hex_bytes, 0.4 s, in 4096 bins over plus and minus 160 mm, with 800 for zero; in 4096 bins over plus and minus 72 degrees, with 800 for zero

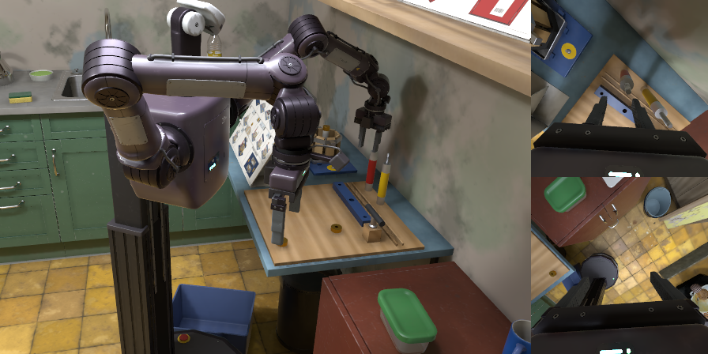R 63 499 795, 0 100 0, -30 0 -95, 110. L 377 654 1535, -1 100 1, 76 2 -65, 44. Base. Camera 842, 2 46 89, 100 -5 0

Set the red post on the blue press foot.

7F97ED7F880080080000093A86C7997E97F668199B800800800
